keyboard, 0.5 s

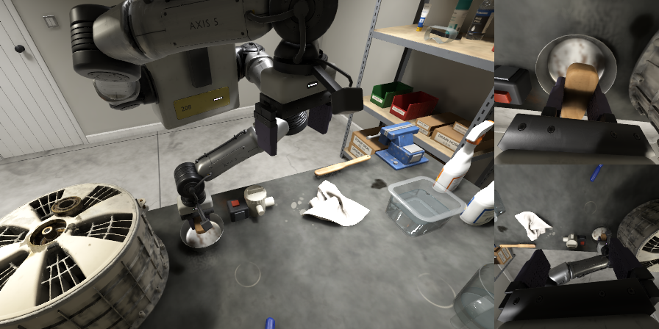R 65 209 335, 0 100 0, -85 0 -53, 94. L -176 606 481, 0 100 0, -96 0 -29, 35. Base. Camera 1468, -3 63 78, 100 5 0

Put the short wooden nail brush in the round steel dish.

L> f50 s3 z17
